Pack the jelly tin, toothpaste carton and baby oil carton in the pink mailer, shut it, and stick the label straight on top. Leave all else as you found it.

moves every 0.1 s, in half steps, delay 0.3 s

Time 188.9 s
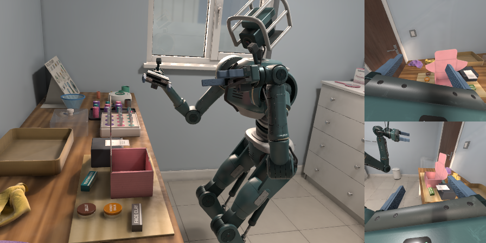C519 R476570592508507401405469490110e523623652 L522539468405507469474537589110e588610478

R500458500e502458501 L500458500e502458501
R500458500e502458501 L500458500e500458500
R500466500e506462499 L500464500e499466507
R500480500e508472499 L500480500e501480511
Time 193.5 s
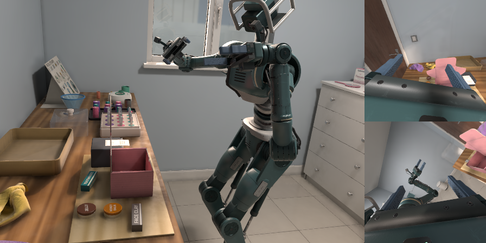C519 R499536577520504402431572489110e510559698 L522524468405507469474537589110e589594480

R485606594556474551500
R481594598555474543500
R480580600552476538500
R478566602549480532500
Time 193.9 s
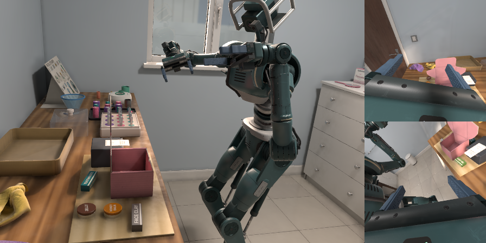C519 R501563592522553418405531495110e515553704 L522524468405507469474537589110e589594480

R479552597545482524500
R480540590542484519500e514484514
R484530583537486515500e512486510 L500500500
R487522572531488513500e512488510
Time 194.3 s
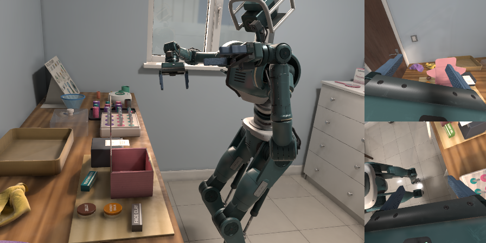C519 R496580613514584447401507485110e519550708 L522524468405507469474537589110e589594480

R492516560526490509500
R493510549523492506500
R495506535517496504500
R497504523510498503500
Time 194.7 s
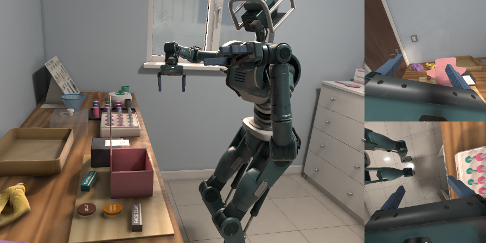C519 R493587630507596472403500476110e522547711 L522524468405507469474537589110e589594480

R498502512
hold
hold
hold
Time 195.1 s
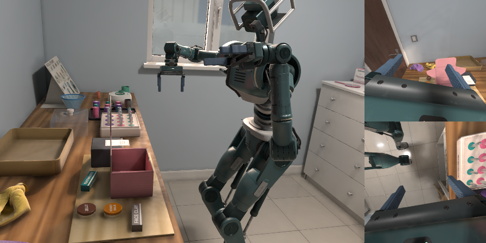C519 R492589638505599484404500472110e523547712 L522524468405507469474537589110e589594480

B501502500
B503505500
B505510500
B507514501
B509518501
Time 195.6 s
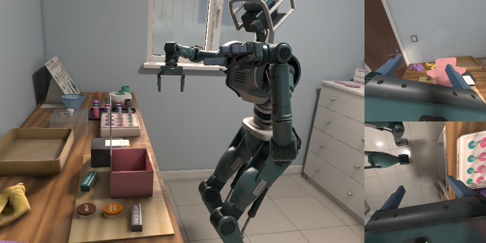C519 R491589638504599485404500472110e523547712 L522524467405507469474537589110e589594479

B511521501
B512525501
B514528501
B516531501
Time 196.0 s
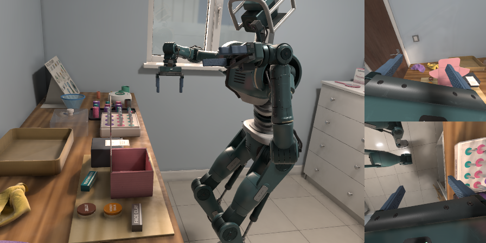C519 R490589631504599485404500472110e522547706 L521524460405507469473537589110e587594474

B517533501
B518535501
B519537502
B520539502
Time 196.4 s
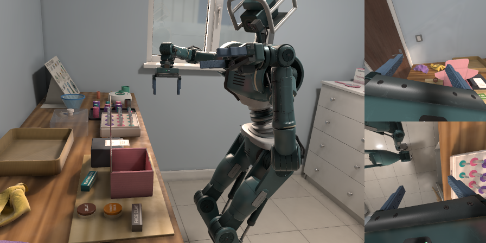C519 R486589618504599485404500472110e518547693 L518524447405507468473537589110e585594461

B520539502
B520540501
B520540501
B520540501
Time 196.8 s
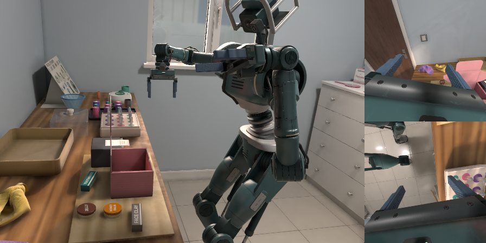C519 R482589600505599485404500471110e514547676 L514524430406507468473537589110e581594444

B520539502
B519538502
B518536502
B517534501
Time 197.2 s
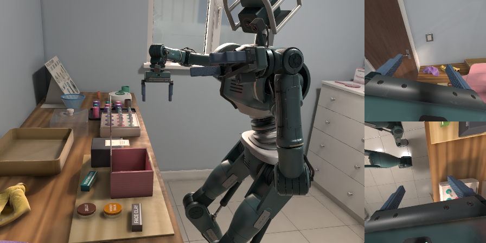C519 R477589581505599485404500471110e509547658 L510524411406507468472537589110e577594426

B516532501
B515529501
B514526501
B512523501
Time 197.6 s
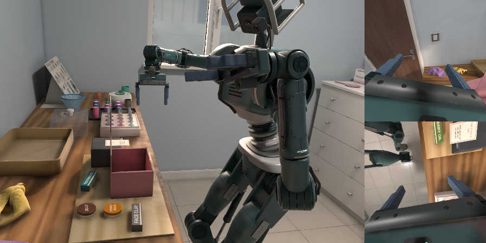C519 R473589565505599485404500470110e504547641 L507524395406507467472537588110e574594409

B510520501
B508516501
B506511500
B504507500
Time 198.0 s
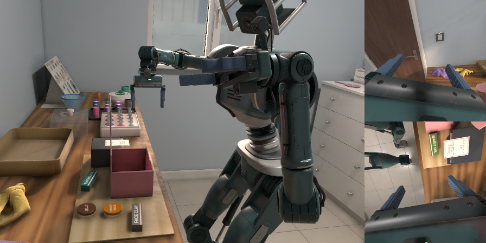C519 R470589553505599485405500470110e501547628 L505524383406507467472537588110e571594397

hold
hold
hold
hold
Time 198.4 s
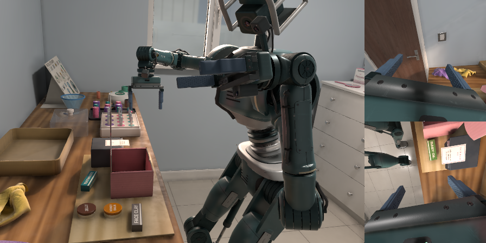C519 R469589548505599485405500470110e500547623 L504524378406507467472537588110e570594391

hold
R499508486500500500460 L490512505501502496460
R499518470497500500460 L477526514502504489500
R497534445494500500460 L457550526506508478500
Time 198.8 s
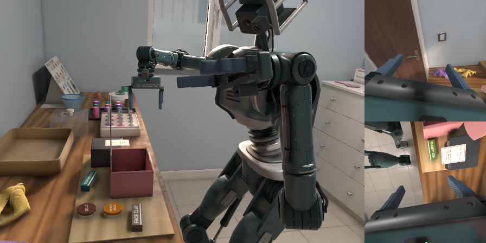C519 R469589548505599485405500470110e500547622 L504524378406507467472537588110e570594391

R496546422493500502460 L442570537506512471500
R496554407493498502466 L434582543507514464500
R496558404493498502500 L431586546509514463500
R496562410493500502500 L431588546509514463500
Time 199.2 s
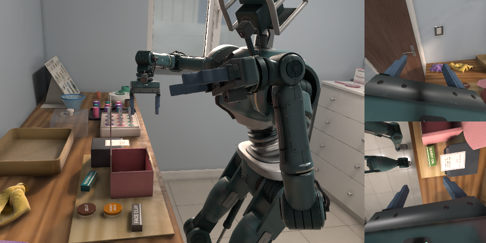C519 R469594540504598482405499470084e496549619 L497531382406518471479538590085e571593391

R496568420 L430588548507516464500e476476485
R493580447503502500500 L431586549507516464500e461476487
R491588477510504498500 L433584547507516464500e448480492
R493574496510506498500 L437584549509514465500e444490504
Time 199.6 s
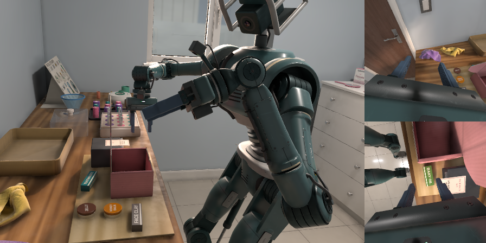C519 R468606521503598478405497469054e485556607 L483549391412544482498536593070e571589387

R495552503507504498500 L440586551509514468500e442502516
R497526503 L446588551509514474500e451514523
L451590550508514478500e460522528
R500500500 L456592554510514482500
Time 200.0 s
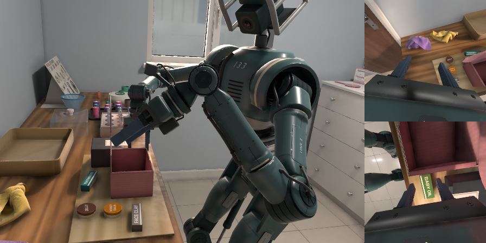C519 R466622516504599484404500472054e481564598 L469567401425566493516528595070e561585386

L461592554510514485500
L466596555512512489500
L469596555512512492500
L470596556511512494500
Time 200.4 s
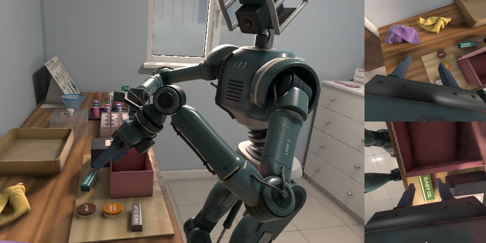C519 R466624516505599485404500472054e481565597 L459586412436577505530518594070e552589391

L470594556511510494500e489536543
L471594555511510494500
L474588552509510492500
L480564538507508495500
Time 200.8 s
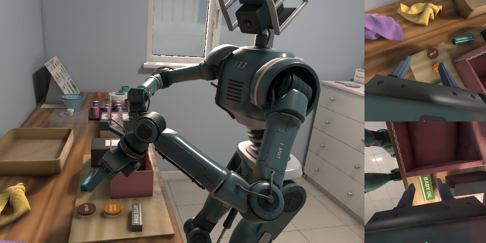C519 R466624516505599485404500472054e481565597 L452607423442580517538509592070e550596398

L486540525505506497500
L494520510
hold
hold
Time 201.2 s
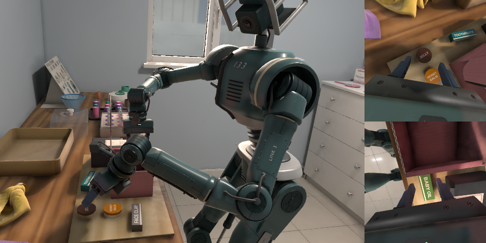C519 R466624516505599484404500472054e481565597 L447623433447581526545501590070e547601406

hold
R500506500 L490510496500508500500
R501512498 L481520494500514500500
R501524498 L476528498500514500500
R503532497 L478530504
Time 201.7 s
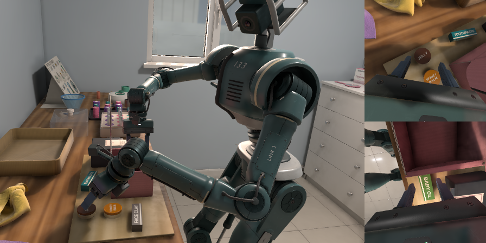C519 R466624516505599484404500472054e481565597 L447625434448581527545500589070e546602407

R503536497 L479530509
R503536497 L484528510
R501528498 L488520508
R501518498 L493512505
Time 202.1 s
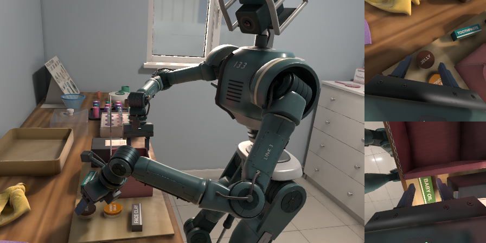C519 R466629516505599485404500472054e482567596 L442630433450581531552500585070e543601408

L496504502
hold
R498500499 L500500500
R498500499502500501477 L501500498500502500477
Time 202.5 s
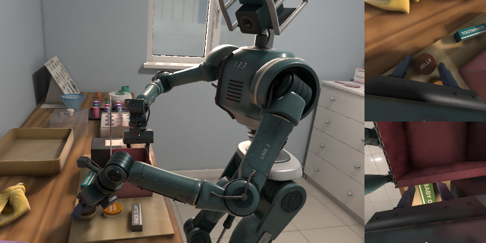C519 R467634515505599485404500472054e482569595 L440634435450581531552500585070e541601411

hold
L498500499500500500500
L500500500
hold
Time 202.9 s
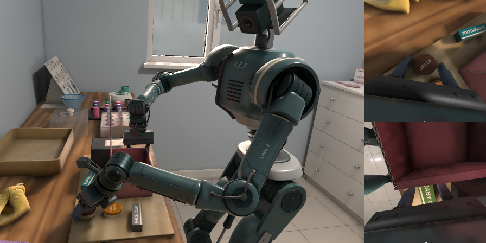C519 R467635515504599485404500472054e482570595 L439634435450581531553500585065e541601411

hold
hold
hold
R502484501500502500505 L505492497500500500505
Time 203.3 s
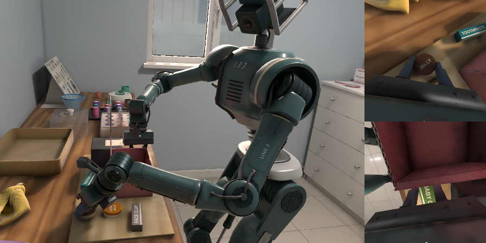C519 R467635515504599485404500472035e482570595 L439634435450581531553500585051e541601411

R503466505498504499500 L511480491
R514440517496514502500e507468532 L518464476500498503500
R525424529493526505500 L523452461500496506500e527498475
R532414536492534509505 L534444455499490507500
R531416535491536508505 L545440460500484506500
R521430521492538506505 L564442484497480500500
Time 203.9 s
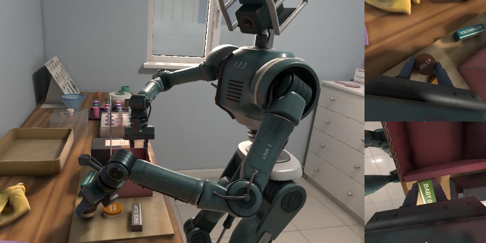C519 R468628517503599484403499477036e483566598 L441631433449581531552500585051e543600408

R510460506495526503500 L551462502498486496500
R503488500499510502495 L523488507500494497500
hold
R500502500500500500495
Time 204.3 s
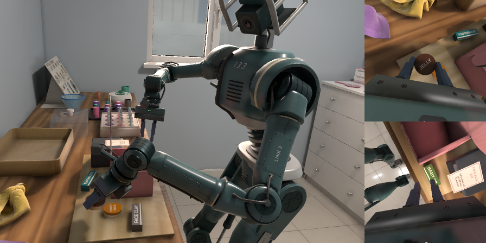C519 R474611523492597478400493503026e488559609 L451618425444579525543503590051e552600402

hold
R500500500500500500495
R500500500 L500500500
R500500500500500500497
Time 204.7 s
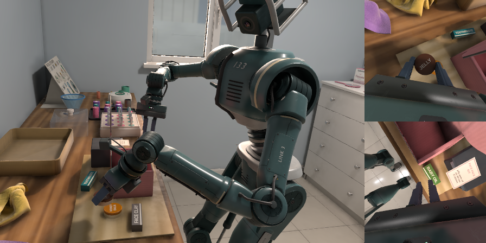C519 R474610523490597478401492507015e488559610 L454617426444580523541502591051e554600401

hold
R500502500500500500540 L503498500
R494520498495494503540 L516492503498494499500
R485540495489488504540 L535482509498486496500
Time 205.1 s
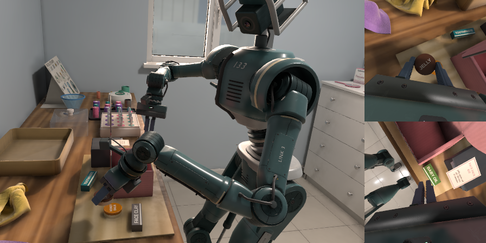C519 R474610523490597478401492507005e488559610 L454617426444580523541502591051e554600401

R484548494482482506536 L561468518497478495500
R485546493479480506500 L581454525495474493500
R488538492479480506500 L591450526495478493500
R490532494482482506500 L587452525498484496500e525502495
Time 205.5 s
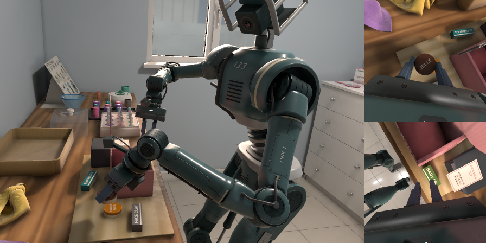C519 R473614522490596474401491504028e490561611 L457615427444580520537503593051e556600401

R493524496486486507500 L567464521500490497500
R495514496492490503500 L545476515498492499500
R497506497 L522488506
R498502499497498500500
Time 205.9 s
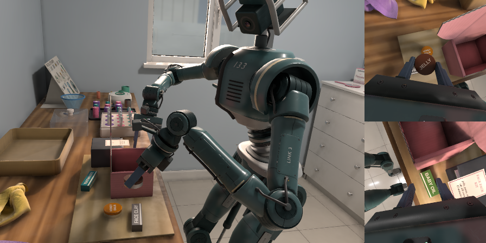C519 R470622521491591459401486491055e495563615 L475605432444583509522504597051e562600399

hold
hold
R500504497
R500512494
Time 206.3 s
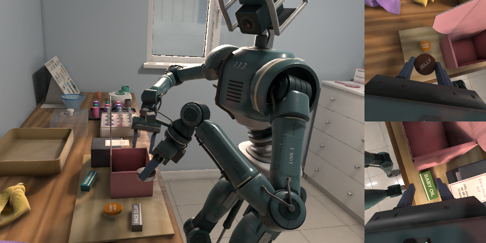C519 R469624520492589455402484487055e496564616 L481602434444583506518505598051e563601399

R499522489
R497530485
R496534483
R495532485
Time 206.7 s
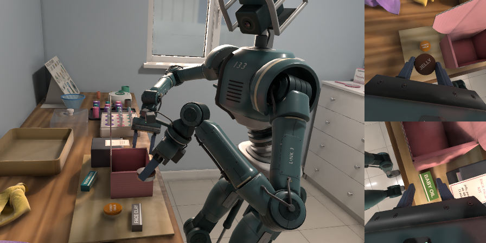C519 R469625520491589454402484487055e496565616 L481602434444583506519505598051e563601399

R498524487
R498516490
hold
hold
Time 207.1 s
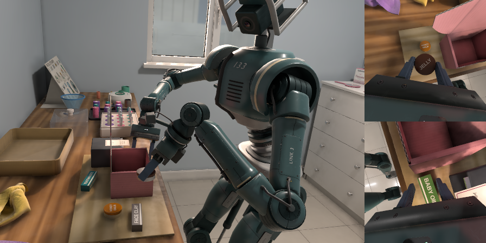C519 R468632517492589455402484487055e494568612 L481602434444583506519505598051e563601399

L502500501
R500500500500500500476
hold
hold
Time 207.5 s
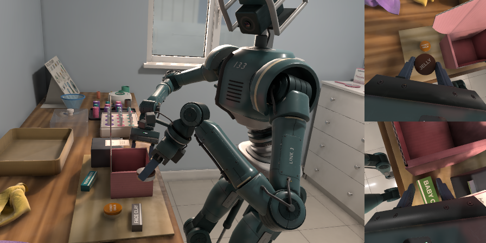C519 R468634516492589454402484487055e494570611 L481602434444583507519505598051e563601399

hold
hold
hold
hold
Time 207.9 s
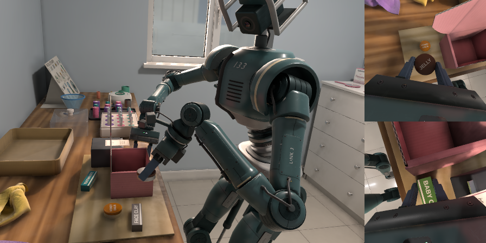C519 R468634516492589454402484487038e494570611 L481602434444583506519505598051e563601399

hold
R502492504500500500505
R502482510
R501466514500504500500
R500458516500510500500
R498454511498522499500
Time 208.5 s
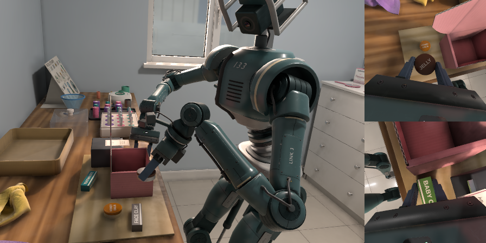C519 R468633516492589455402484487037e494570611 L481602434444583507519505598051e563601399

R496456507497532500500
R496454505497538500500
R496456505498538499500e499486504
R496456505498538499500e496486502
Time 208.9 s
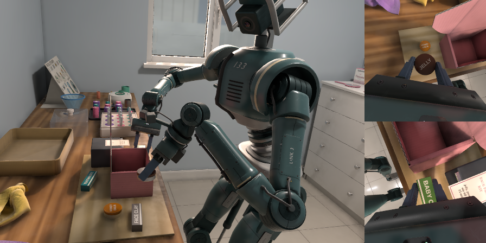C519 R468624519487588455401485498037e495566615 L481602434444583507519505598051e563601399

R496458505497538500500
R497458503497540500500
R494460500497538500500
R494464492498538499500
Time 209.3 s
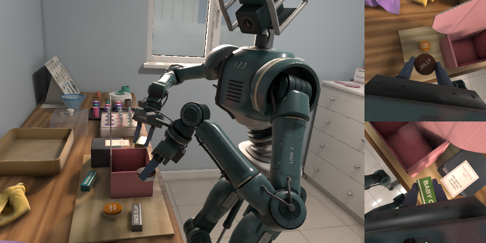C519 R468615520475588459404485526037e496563616 L481602434444583507519505598051e563600399

R490470484498540499500
R488476474498540499500
R486480464497538500500
R485488456497538500500
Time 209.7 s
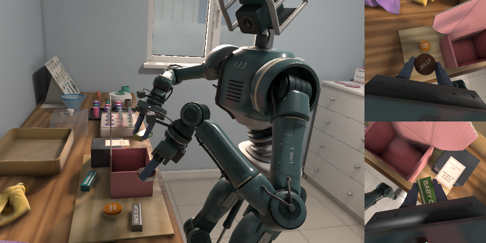C519 R466607519465587466415486551037e493563613 L481602434444583506519505598051e563601399

R483492449498538499500e453516414
R482496442498538499500
R480498438497538500500
R481500436497538500500
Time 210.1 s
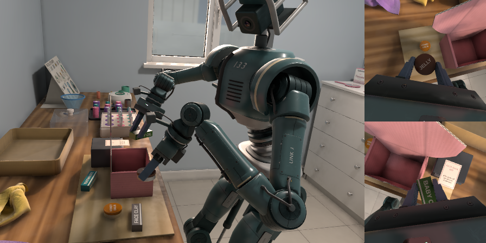C519 R463604512457587476433487573037e485568601 L481602434444583506519505598051e563601399

R483498437498538499500e472498407
R483498440498536499500e472474413
R483498446497534500500e476462421
R488498458497526500500e483466443
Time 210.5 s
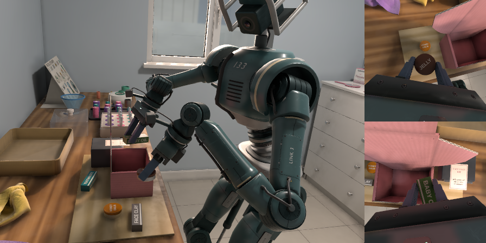C519 R459603499452587487455488589037e477571581 L481602434444583506519505598051e563601399

R494498474498516499500e492480464
R496498489e497492485
Re498496499
R500500500
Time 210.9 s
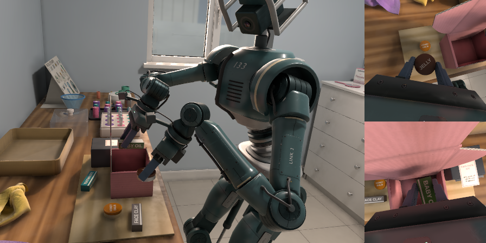C519 R456603489450587497476490597037e472565564 L481602434444583506519505598051e563601399

hold
R500502500500500500490
R497512500
R496528502
R493548505
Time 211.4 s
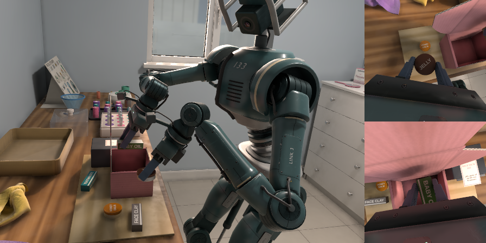C519 R456603488451587498477490597037e472564562 L481602434444583507519505598051e563601399

R493564505
R493572505
R496570502
R497562500
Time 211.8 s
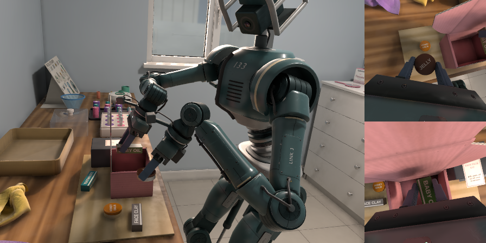C519 R455608488451587498477490597036e472566563 L481602434444583507519505598051e563601399

R497556500
R497548500
R497540500
R498528499
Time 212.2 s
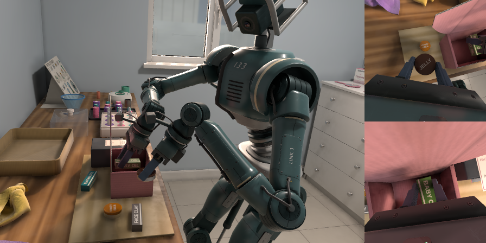C519 R454623489451587498477490597036e475573564 L481602434444583506519505598051e563601399

R498516499500500500510
R500508500500500500509
hold
hold
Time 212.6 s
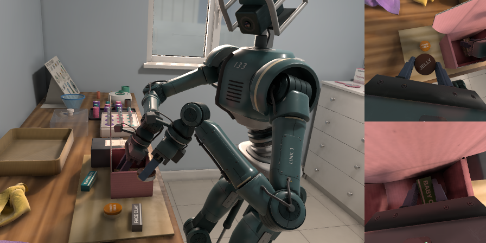C519 R453631489451587498477490597036e476576564 L481602434444583506519505598051e563601399

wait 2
R502490501
R503478503 L499498502
R506458502 L491496511503498500500
R510440501 L482492524504496498500e466494502
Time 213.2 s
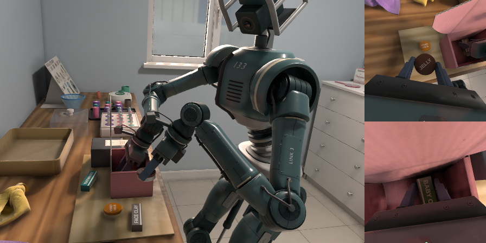C519 R453632488451587498477490597045e476577564 L481602434444583507519505598051e563601399

R521424503 L469486545507492498500e439480497
R534418506 L459482563508486497500e413468499
R535422517500498500500 L453488576505482494500e396464513
R527432534498492499500e487452534 L451498582501478493500e390460526
